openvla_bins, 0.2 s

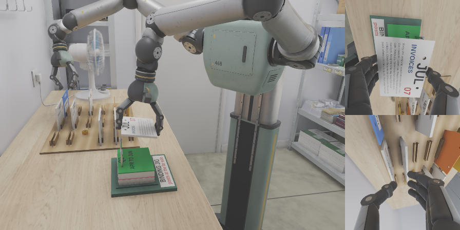R -463 -130 1180, 17 99 -2, 98 -16 14, 22, tips 0 -21 146, 23 20 147, 0 19 147, -23 19 147. L -105 35 848, -16 94 31, -97 -10 -21, 100, tips 0 60 145, 23 -58 147, 0 -58 147, -23 -58 147. Base. Camera 485, 3 -94 -34

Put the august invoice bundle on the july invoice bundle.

106 142 146 131 118 145 46 128 128 128 128 128 128 128 128 128 128 128 128 139 147 117 133 129 110 173 128 128 128 128 128 128 128 128 128 128 128 128 128 128 128
